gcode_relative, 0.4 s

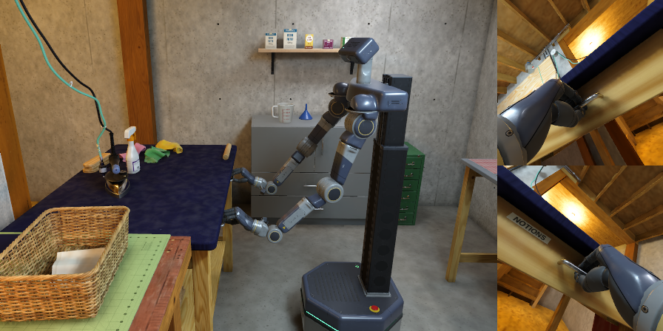R 653 -228 767, 97 0 -24, 24 0 97, 0, tips 15 46 122, 18 53 125, 5 48 123, -12 45 120, -27 59 108. L 652 276 768, 97 0 -25, -25 1 -97, 0, tips 15 -46 122, 22 -51 124, 4 -48 123, -12 -45 120, -28 -52 109. Base. Camera 480 1767 1511, 3 -95 -32, -100 -3 0

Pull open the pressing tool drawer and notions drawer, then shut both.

T1 G91 G1 X-5.4 Y-0.1 Z-0.7 A0.1 B-0.2 C0.0 S0.0
T2 G91 G1 X-1.6 Y0.8 Z-0.8 A0.0 B-0.3 C0.0 S0.0
